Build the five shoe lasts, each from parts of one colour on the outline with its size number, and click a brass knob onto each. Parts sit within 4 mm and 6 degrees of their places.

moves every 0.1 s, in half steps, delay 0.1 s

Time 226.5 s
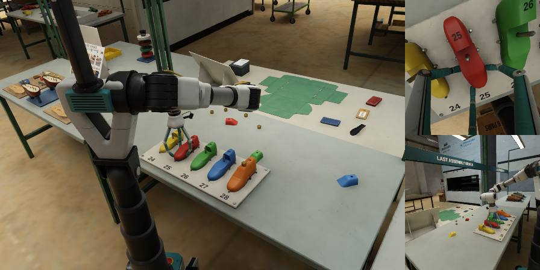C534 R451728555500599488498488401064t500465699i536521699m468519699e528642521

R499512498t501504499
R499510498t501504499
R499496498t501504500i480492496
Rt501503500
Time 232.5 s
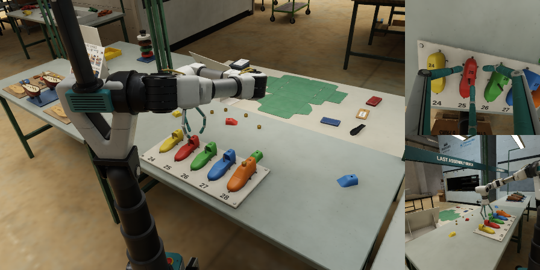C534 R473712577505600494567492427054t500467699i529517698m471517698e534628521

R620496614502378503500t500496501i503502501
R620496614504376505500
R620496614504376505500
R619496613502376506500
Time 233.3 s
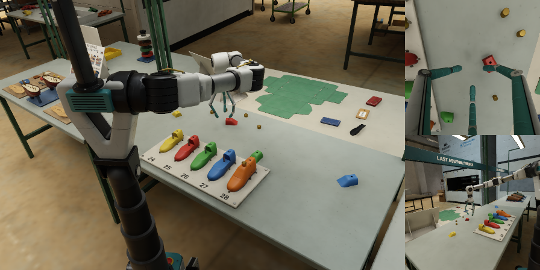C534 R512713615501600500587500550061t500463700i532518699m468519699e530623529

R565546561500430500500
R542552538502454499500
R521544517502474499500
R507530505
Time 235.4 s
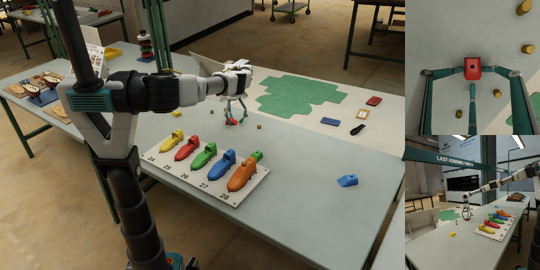C534 R521733624500600500565500576046t500470699i526515699m475514699e516632538

Rt500501500i499499500m500499500
Rt500504499i493495499m506496499
Rt500506498i491493497m508495498
Rt500507498i491493497m508496498
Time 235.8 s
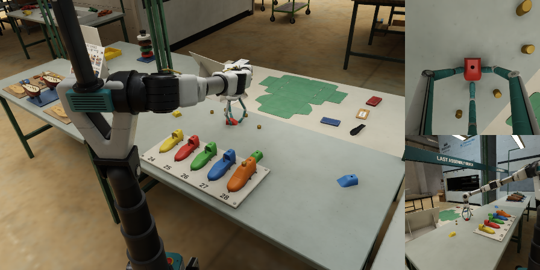C534 R521733624500600500565500576040t500471699i524516699m480511698e516632538

Rt500508499i492492498
R498490497
R493480495500502500500i494491498m502499500
R487452487500510500500
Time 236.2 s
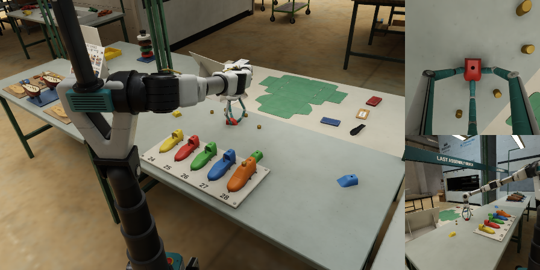C534 R521732624500600500565500576037t500472699i523516699m484509697e517632538

R475422474500520500500
R453396450500542500500
R426388425500564500500
R402404401500588500500
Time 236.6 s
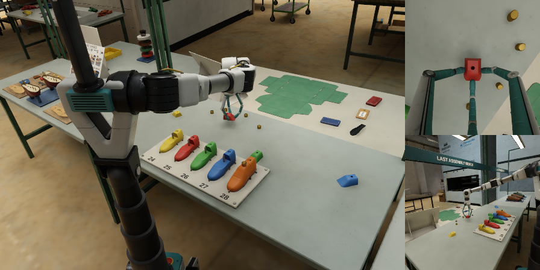C534 R515718618501600500579499561036t500472699i523516699m485509697e527626530

R386428383501604502500t500507498i494490498
R377458372500614503500
R372478369500618503500
R369490369500620503500e526506459
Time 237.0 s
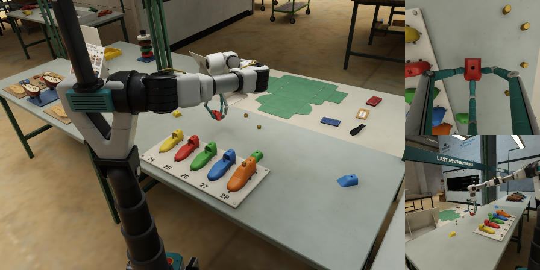C534 R496709598501600501600499505036t500472699i524516700m485509697e537623520

R369496369498620501500e516508472
R371498370498620501500
R373498371498618501500
R381498377500612503500
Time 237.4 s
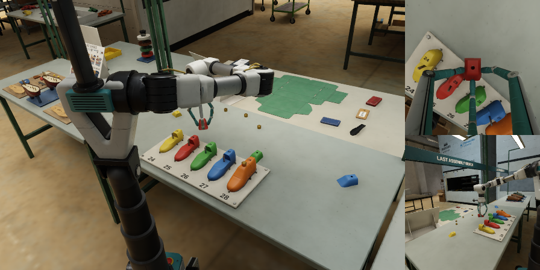C534 R475709577501600501581500442036t500472699i524516700m485509697e538625516

R393498389500602500500
R413500411500582500500
R435502434500562500500
R459506461498538501500
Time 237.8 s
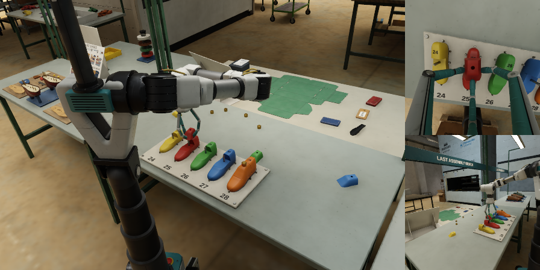C534 R460709562501600501544501410036t500472699i524516700m485509697e536630518

R480508478498520501500
R491508492
hold
hold
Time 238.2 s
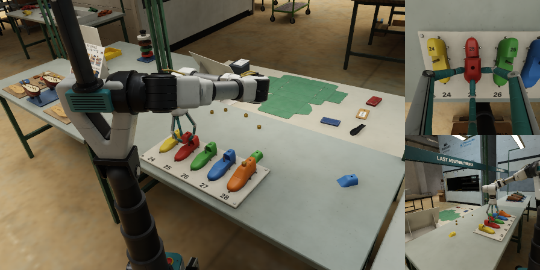C534 R458711559501600500535500406036t500472699i524516700m485509697e535631518

hold
R498498497i493489498
hold
hold
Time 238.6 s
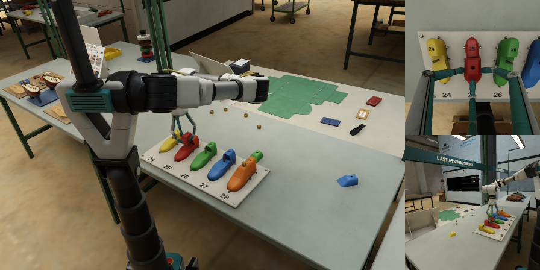C534 R458711559501600500536500407036t500472699i524515700m485509697e535631518

hold
R497496500497496500500
hold
R498498501497494500500
R499502498498496501500
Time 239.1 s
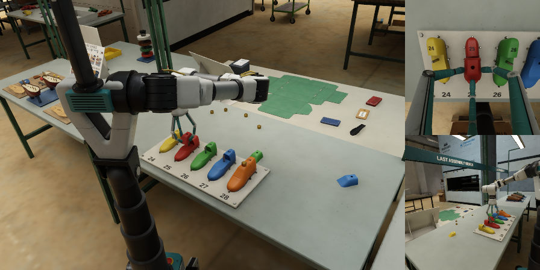C534 R458711559501600499537499407037t500472699i525515700m485509697e535631518

R499506498
R498510497
R499512498
R497512500
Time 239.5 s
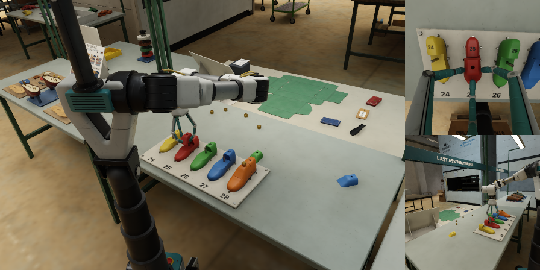C534 R458712559500600499538499408037t500472699i525515700m485509697e535632518

R497512500
R496512498
R498512497
R499512498
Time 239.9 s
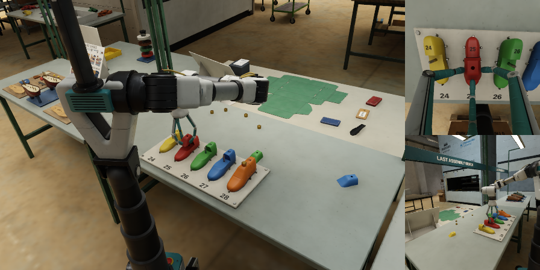C534 R458715559500600499538499408037t500472699i525515700m485509697e535633518

R499512498
R499512498t500506499i491490497
R496512498
R496512498
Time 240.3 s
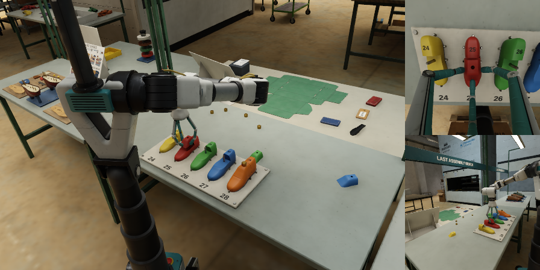C534 R458717559500600499538499408037t500472699i524515700m485509697e535634517

R497512500
R499512498
R499512498
R499512498
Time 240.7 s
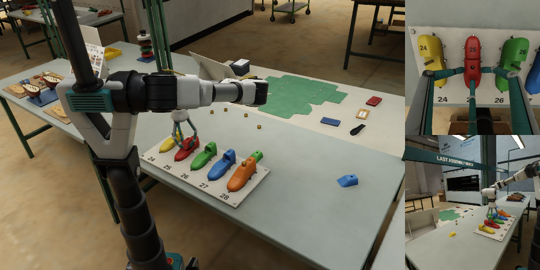C534 R458719559500600499538499408037t500472699i524515700m485509697e534635517

R499512498
R499512498
R496510498
R496508498
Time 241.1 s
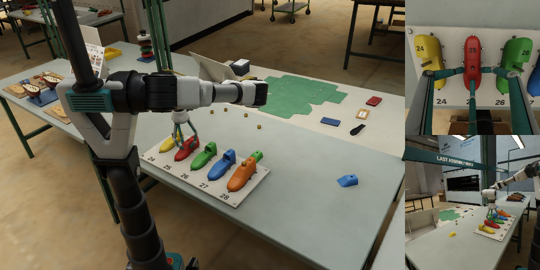C534 R458722559500600499538499408037t500472699i524515700m485509697e534636517

R499498498
hold
hold
hold
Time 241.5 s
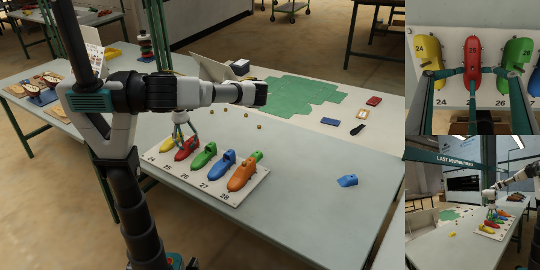C534 R458722559500600499538499408037t500472699i524515700m485509697e534636517

hold
R496498498
Rt500505499i494493498
Rt500502500i498497499
Rt500499500i501500500m499500500
Rt500499500i501500500m498501500
Rt500498500i501501500
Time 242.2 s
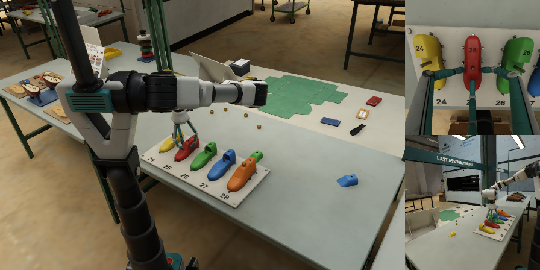C534 R458722559500600499538499408040t500470700i525516700m484509697e534636517

Rt500498500i502501500m497502500
Rt500494500i505502500m493504501
Rt500495500m489506501
Rt500498500i502500500
Rt500501500m494504501
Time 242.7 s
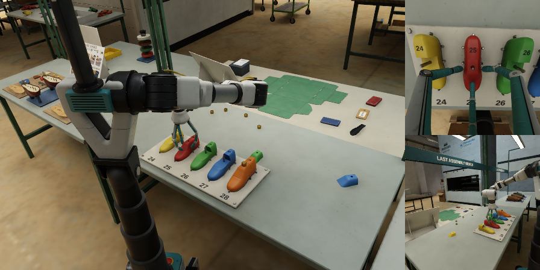C534 R458722559500600499538499408053t500464700i530518700m475514698e534636517

R499496498m497502501
R499488498
R499478498
R500454497
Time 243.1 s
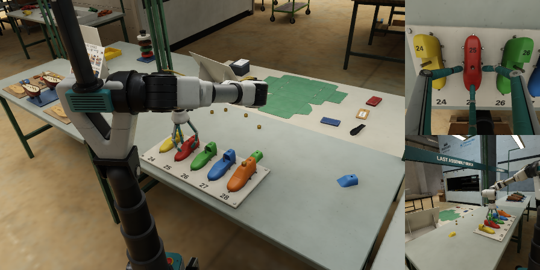C534 R458721559500600499538499408056t500466700i530517700m471517699e534635517

R505436496t500498500i502501500m497501500
R526434495497502502500t500496500i503502500m496502500
R554446488494502505500
R597468478489504506500
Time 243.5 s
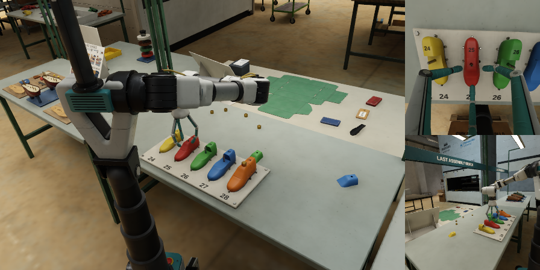C534 R460712559499600498538498408061t500463700i532519700m468518699e538631514

R633482472487506510500
R661494466484508512500
R678496462483508514500
R686498461484508515500
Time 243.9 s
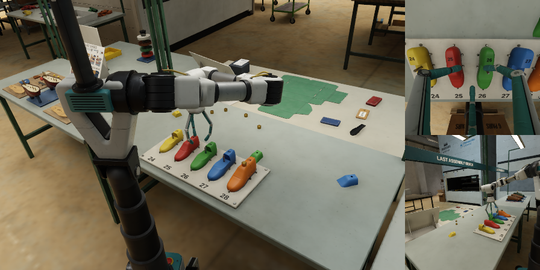C534 R482709554494599491535493407063t500462700i532519700m467519699e549624495

R687498460484508515500
R686500461484510515500
R683504461485508514500
R667522463487508513500
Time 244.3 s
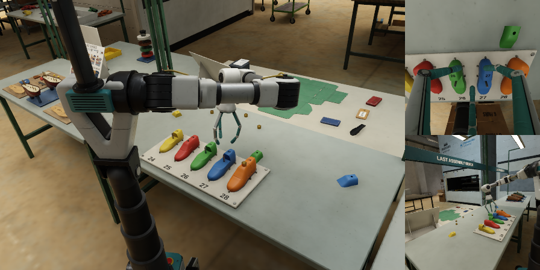C534 R512709547484597482531487406063t500462700i532519700m467519699e554617478

R643540469489506511500
R603554476491504507500
R566558484e497512512
R533548490
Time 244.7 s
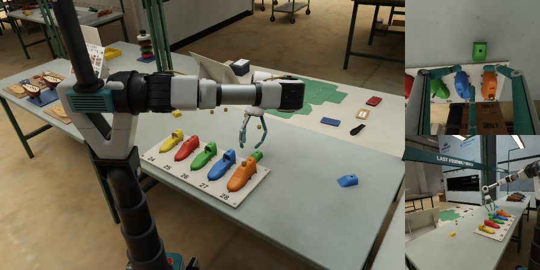C534 R535716542476594476529483406063t500462700i532519700m467519699e554617475

R512530496500500500500
R502514496
hold
hold
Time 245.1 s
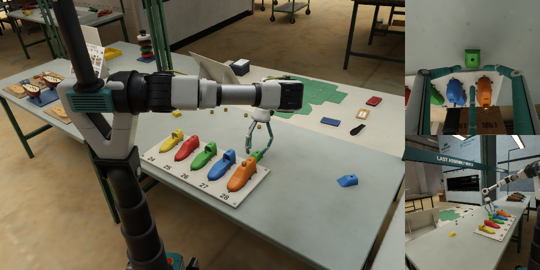C534 R538721541476594475529483406063t500462700i532519700m467519699e554618476

R497498500
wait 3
R499500498
R499506498
R499518498
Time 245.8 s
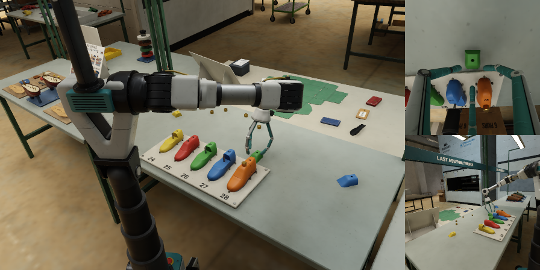C534 R538722541476594475529483406063t500462700i532519700m467519699e554618477

R497530500
R497540500
R497542500
R499532498
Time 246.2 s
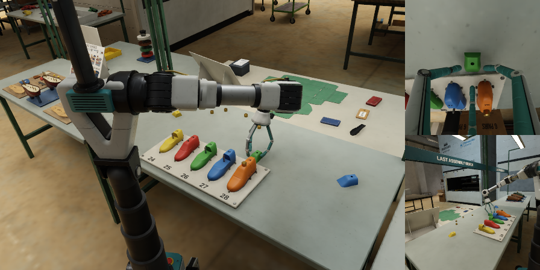C534 R538727541476594475529483406063t500462700i532519700m467519699e553621479

R498520497t500503500i497498500m502499500
Rt500509500i492495500m507496500
Rt500502500i499499500m501500500
Rt500505499i493496498m507496499
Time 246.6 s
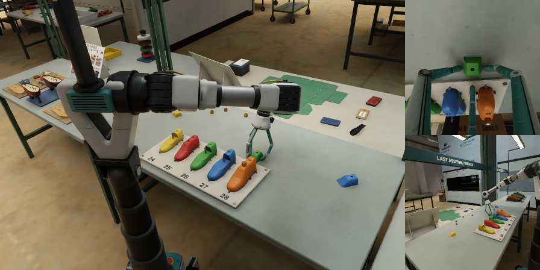C534 R538731541476594475529483406052t500468700i528516700m471517699e553622479

Rt500508498i490494497m510494498
hold
Rt500507499i493494499
Rt500507499i493492499m503498500
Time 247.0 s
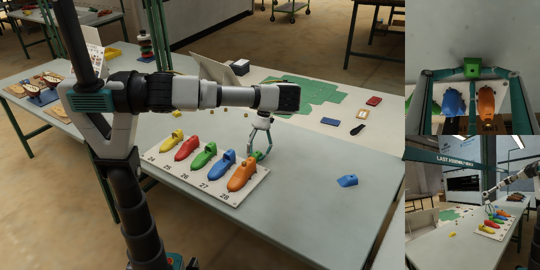C534 R538731541476594475529483406041t500471699i523516699m480511698e553622479

hold
Ri493491498
hold
R499490498
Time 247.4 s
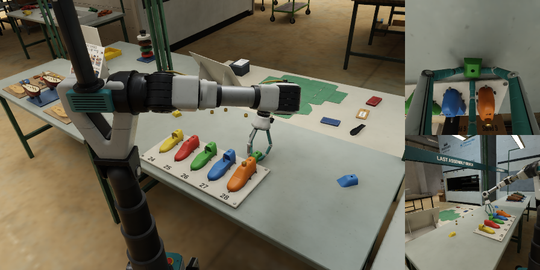C534 R538731541476594475529483406039t500471699i523516699m482510698e553622479

R496478498
R492448499
R482418499i494490498
R456392499
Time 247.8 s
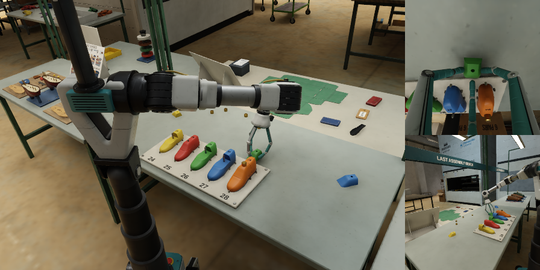C534 R537725541476594476529483406039t500471699i523516699m482510698e553619477

R426386499499498498500
R385404499499496498500
R352432499499494498500
R329462499500492500500
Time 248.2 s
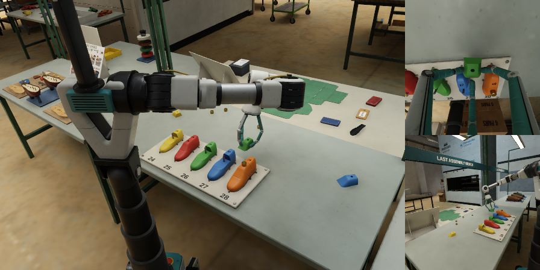C534 R522709542478594475531483406039t500471699i524515700m482510698e554616476

R319482499500492500500
R319492499500492500500e485532562
R331498498500494500500e481530570
R361498497501494502500e480530562
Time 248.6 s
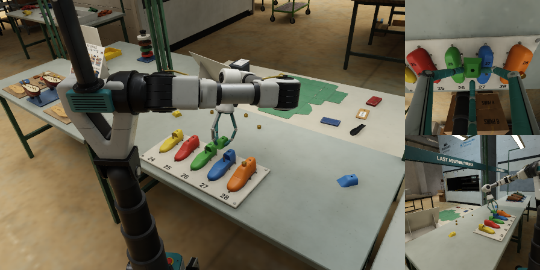C534 R493707542479594474535483408039t500471699i524515700m482510698e552620486

R395502499e483524549
R435504498
R465508497
R485508497
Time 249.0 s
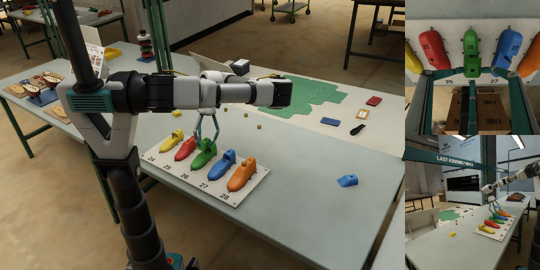C534 R479708542479594475536483408039t500471699i524515700m482510698e549624493

hold
hold
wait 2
R499498498500498500500
R497498500499494498500
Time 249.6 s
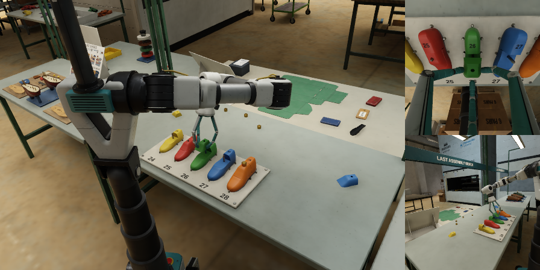C534 R479709542479594474536483408039t500471699i524515700m482510698e549624493

R497500500i494490497
R497506500499494498500
R497510500
R498512497
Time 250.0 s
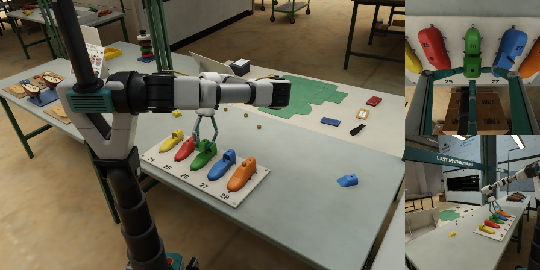C534 R479710542480594473539482410039t500471699i524515699m482510698e549625494

R496512498
R496512498
R496512498
R499512498
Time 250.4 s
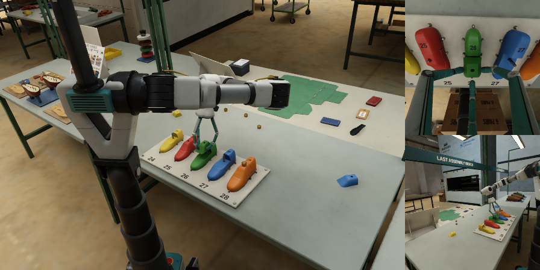C534 R479712542480594473540482410039t500471699i524515699m482510698e548626495

R499512498
R499512498
R496512498
R496512498
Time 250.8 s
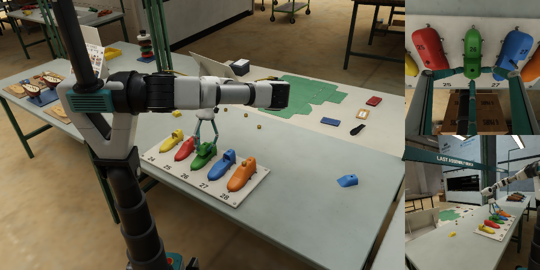C534 R479715542480594473540482410039t500471699i524515699m482510698e548627495

R497512500
R499514498
R499514498
R499514498
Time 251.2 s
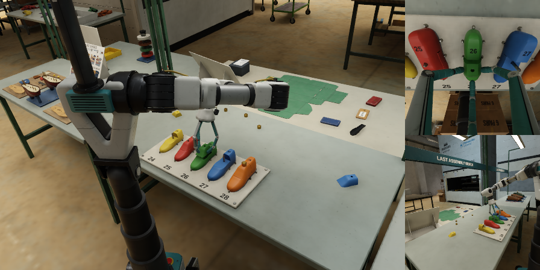C534 R479717542480594473539482410039t500471699i525515699m482510698e548628495

R499512498
R498512497
R496510498
R496510498
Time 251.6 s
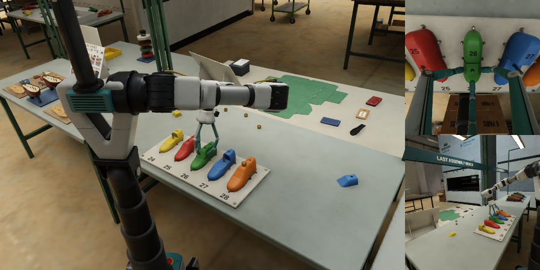C534 R479720542480594473540482410039t500471699i525515699m482510698e547629495

R497508500
R499498498
R499496498
hold
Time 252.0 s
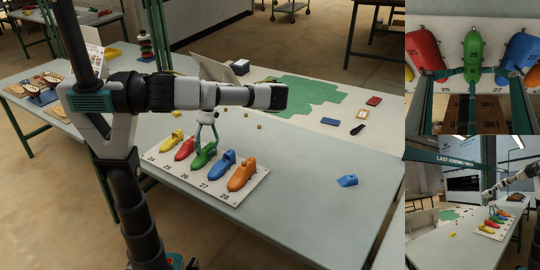C534 R479720542480594473540482410039t500471699i524515699m482510698e547629495

hold
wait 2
Rt500505499i494492498
Rt500502500i497497499
Rt500499500i501500500
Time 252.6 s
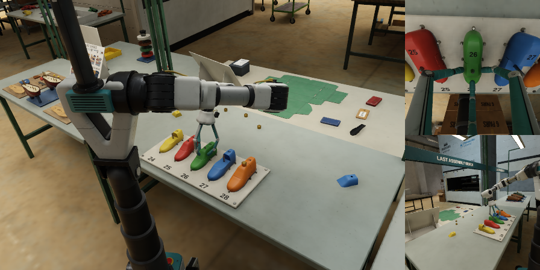C534 R479720542480594473540482410039t500471699i525515699m482510698e547629495

Rt500499500i501500500m499501500
Rt500498500i502500500m498501500
Rt500498500i502501500m497502500
Rt500496500i504502500m496502500
hold
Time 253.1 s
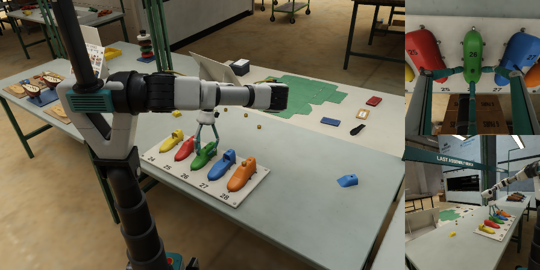C534 R479720542480594473540482410047t500467699i528517699m479512698e547629495

Rt500499500i502500500m493504501
Rm493504501
Rm494504501
R496492498m497502501
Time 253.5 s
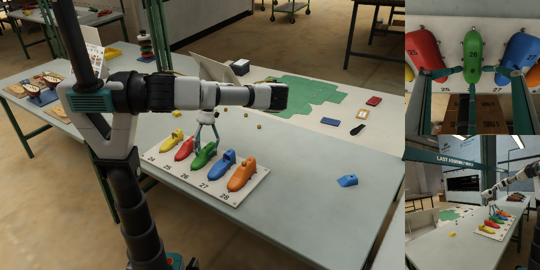C534 R479720542480594473540482410054t500466699i530517699m472516699e547629495

R496482498
R499460498t500499500
R503438498t500498500i502501500m498501500
R518432491502504499500t500495500i504502500m496503500
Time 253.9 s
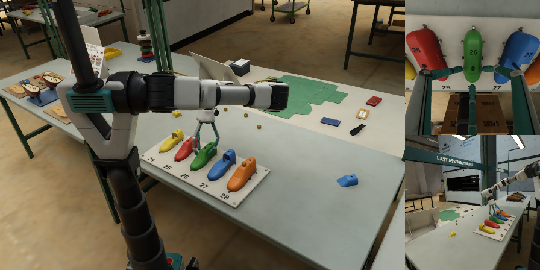C534 R479715542480594473540482410056t500465699i530517699m470517699e548627494

R539440485503506498500m496503500
R573458471505512496500
R608476459505518493500
R639488450505522493500
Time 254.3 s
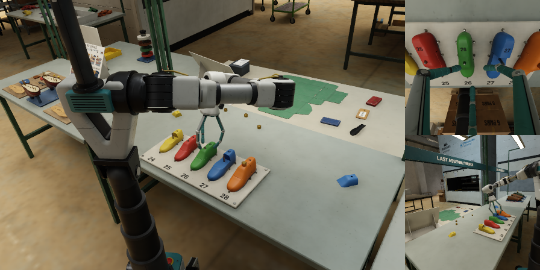C534 R489708539481595476534484407065t500461699i533519699m467520699e552620484

R658494442507526492500
R668496439508526491500
R671496440508528491500
R671496440508526491500
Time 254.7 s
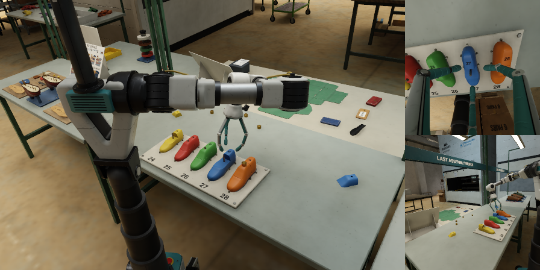C534 R517707530482597483519487403065t500461699i533519699m467520699e555608462

R671496440507528489500
R673496439507528489500
R673494439509528488500e485454425
R673494439507528489500e486468440
